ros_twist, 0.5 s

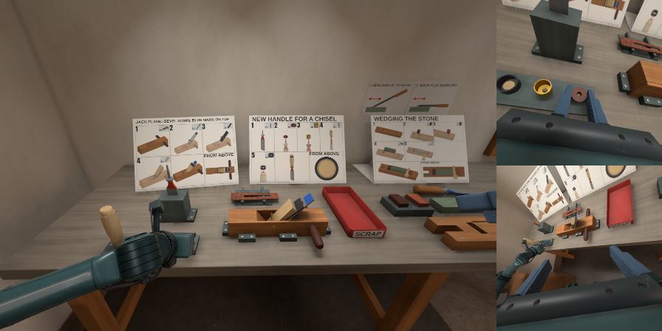R 260 -392 274, 70 37 -61, 11 -90 -43, 110. L 539 70 35, 75 -19 -63, -24 -97 1, 26. Base. Camera 119 -20 452, 87 -19 -45, -22 -98 0

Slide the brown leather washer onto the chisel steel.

right_twist: {linear: {x: 0.000, y: 0.000, z: 0.000}, angular: {x: 0.00, y: 0.00, z: 0.00}}
right_gripper: {position: 0.110}
left_twist: {linear: {x: 0.042, y: 0.028, z: 0.162}, angular: {x: 0.00, y: 0.00, z: 0.00}}
left_gripper: {position: 0.023}
cmd_vel: {linear: {x: 0.000, y: 0.000}, angular: {z: 0.000}}
